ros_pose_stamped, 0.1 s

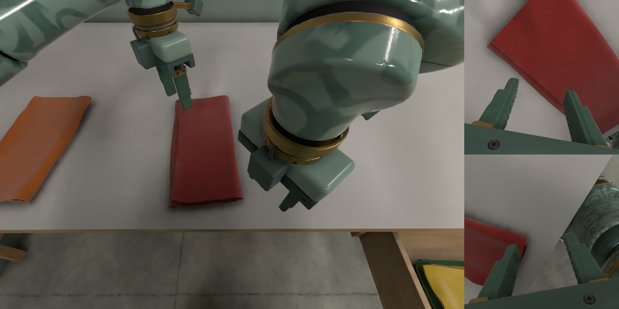R 375 -57 889, 7 4 -100, -77 -64 -8, 53. L 575 107 890, -6 -6 -100, -77 -63 9, 53. Base. Head 0 54. Camera 234 0 1164, 58 0 -81, 0 -100 0
right_pose: {position: {x: 0.3750, y: -0.0570, z: 0.8893}, orientation: {x: -0.904, y: 0.425, z: -0.025, w: 0.033}}
right_gripper: {position: 0.0527}
left_pose: {position: {x: 0.5751, y: 0.1070, z: 0.8904}, orientation: {x: 0.904, y: -0.426, z: -0.017, w: 0.040}}
left_gripper: {position: 0.0532}
base: {forward: 0.0000, left: 0.0000, turn_left: 0.000}
head: {pan: -0.001, tilt: 0.948}

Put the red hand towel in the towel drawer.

right_pose: {position: {x: 0.3716, y: -0.0371, z: 0.8838}, orientation: {x: -0.874, y: 0.484, z: -0.025, w: 0.045}}
left_pose: {position: {x: 0.5941, y: 0.1030, z: 0.8846}, orientation: {x: 0.873, y: -0.484, z: -0.026, w: 0.047}}
base: {forward: 0.0002, left: 0.0002, turn_left: 0.000}
head: {pan: -0.001, tilt: 0.950}
